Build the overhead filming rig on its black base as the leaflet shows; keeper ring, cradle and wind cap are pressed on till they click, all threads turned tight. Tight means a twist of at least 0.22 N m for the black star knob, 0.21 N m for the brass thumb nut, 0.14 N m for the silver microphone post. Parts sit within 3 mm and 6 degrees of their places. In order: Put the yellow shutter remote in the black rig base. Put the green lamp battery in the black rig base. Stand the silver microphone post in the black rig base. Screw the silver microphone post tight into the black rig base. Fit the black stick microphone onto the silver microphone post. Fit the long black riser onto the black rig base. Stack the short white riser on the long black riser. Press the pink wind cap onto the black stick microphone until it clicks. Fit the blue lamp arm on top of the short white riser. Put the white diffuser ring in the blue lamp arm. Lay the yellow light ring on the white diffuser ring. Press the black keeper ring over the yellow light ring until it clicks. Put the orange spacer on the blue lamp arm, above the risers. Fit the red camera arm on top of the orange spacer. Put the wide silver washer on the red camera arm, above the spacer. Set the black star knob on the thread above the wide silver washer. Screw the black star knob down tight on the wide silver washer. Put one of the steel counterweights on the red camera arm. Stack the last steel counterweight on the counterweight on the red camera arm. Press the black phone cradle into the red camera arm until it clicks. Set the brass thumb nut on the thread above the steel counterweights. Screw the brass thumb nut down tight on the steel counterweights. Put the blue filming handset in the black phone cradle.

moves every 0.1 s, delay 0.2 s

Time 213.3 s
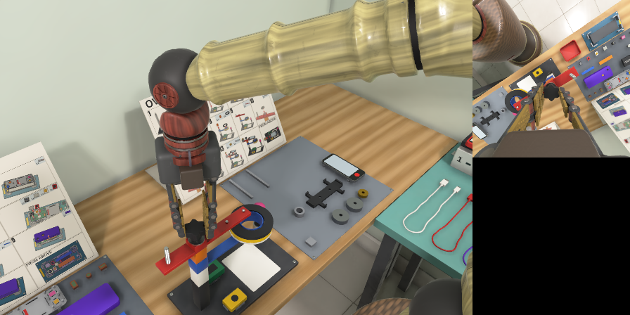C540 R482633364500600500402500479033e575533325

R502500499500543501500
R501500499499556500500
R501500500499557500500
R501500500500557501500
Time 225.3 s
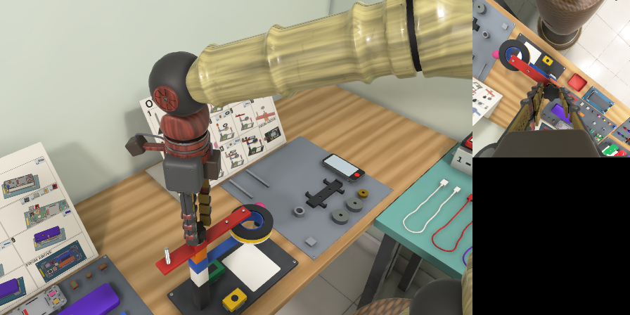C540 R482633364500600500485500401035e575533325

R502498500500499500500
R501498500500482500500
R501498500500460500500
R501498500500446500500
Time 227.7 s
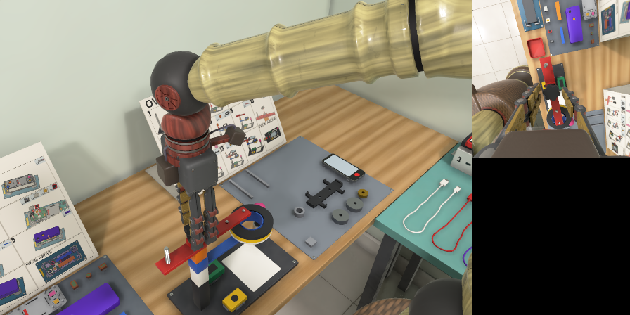C540 R482634363500600499437500578049e576533325

R502498499500442501500
R502498500500442500500
R502498500500443500500
R501498500501460500500
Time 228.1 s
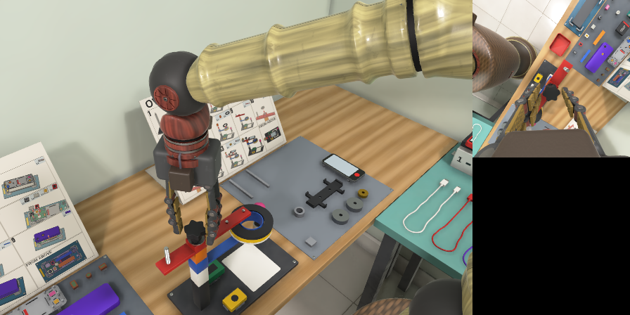C540 R482633363500600500400500509049e575533325

R501499500500481501500
hold
hold
hold
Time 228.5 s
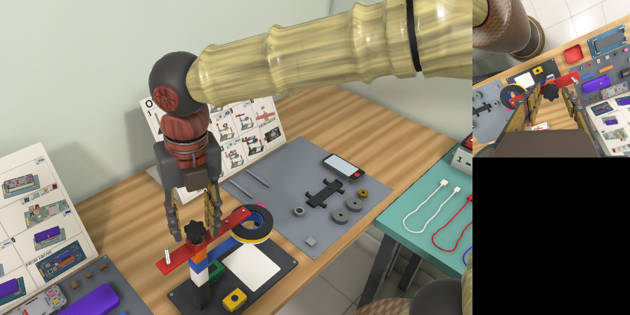C540 R482633363500600500407500463048e575533325

R501498499500501500478
hold
hold
hold
hold
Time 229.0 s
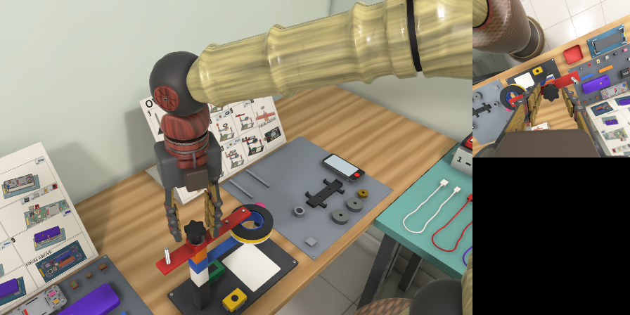C540 R482633363500600500407500464049e575533325

hold
hold
hold
hold
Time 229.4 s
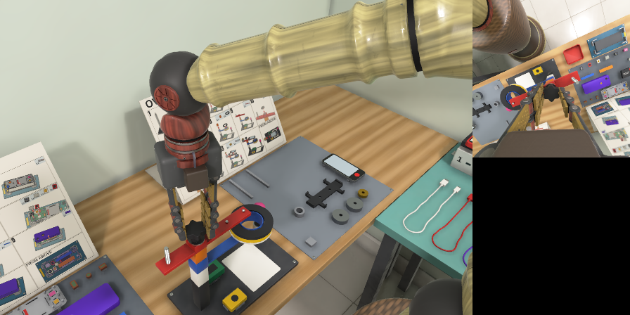C540 R482633363500600500407500464034e575533325

R501498500500500500490
R501498500500508500500
R501498500500529500500
R501498500500548500500
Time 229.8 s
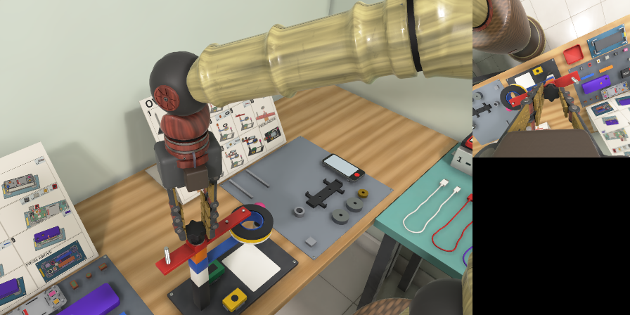C540 R482633363500600500407500464034e575533325

R501498500500557500500
R501498500500558500500
R502498500500558500500
R502498500499558500500
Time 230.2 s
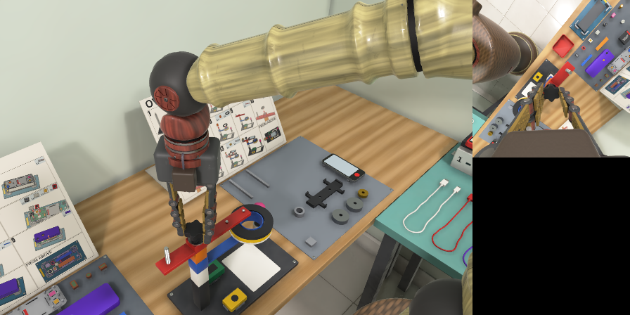C540 R482634363500600500402500517033e575533325

R502498500499558500500
R502498500499559500500
R502498500499559500500
R502498500499558500500
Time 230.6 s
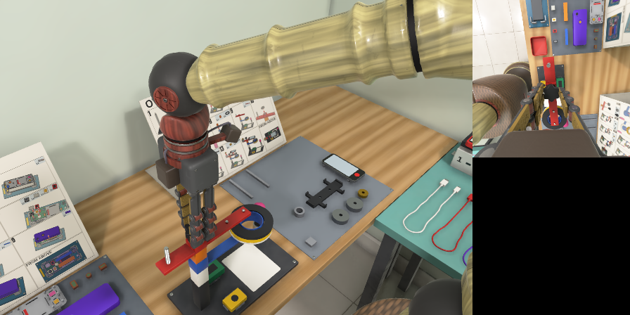C540 R482634363500600500444500583033e575533325

R502498500499558500500
R502498500499558501500
R502498499499559501500
R502498499499559501500
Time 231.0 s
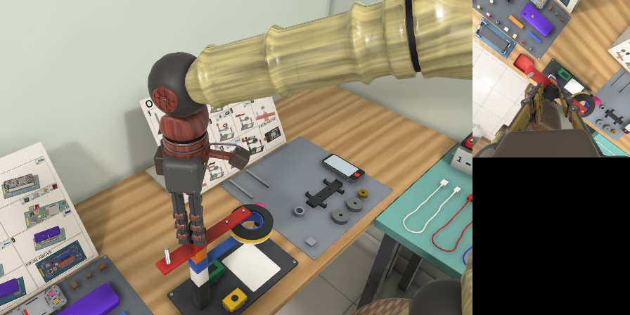C540 R482634364500600501521499598033e575533325

R502498499499558501500
R502498499499558501500
R502498499499558501500
R502498499499559501500
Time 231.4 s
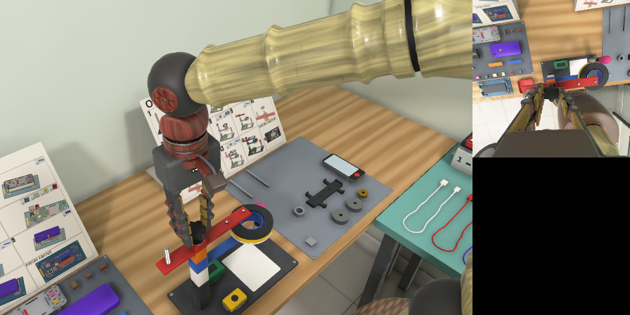C540 R482634364500600501585499552033e575533325

R502498499499559501500
R502498499499558501500
R501498499499558501500
R501498499500558501500
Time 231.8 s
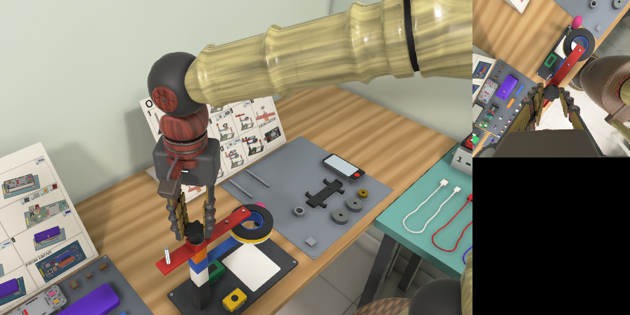C540 R482634364501600500597499474033e575533326

R501498499500559501500
R501498499500559501500
R501498499500558501500
R501498499500550501500
